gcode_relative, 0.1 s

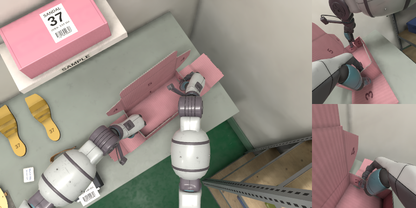R 663 -673 59, 38 14 -91, 27 -96 -4, 0, tips 34 59 149, 31 76 152, 8 44 88. L 597 -386 40, 8 1 -100, -22 97 -1, 0, tips 36 -53 153, 32 -70 151, 8 -44 89. Base. Camera 392 -375 1245, 21 -12 -97, -49 -87 0

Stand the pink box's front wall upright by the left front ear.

T1 M100 (thumb) 0.8 1.6 -0.2
T1 M100 (middle) 0.0 0.0 1.6
T2 M100 (middle) 0.0 -0.9 1.3
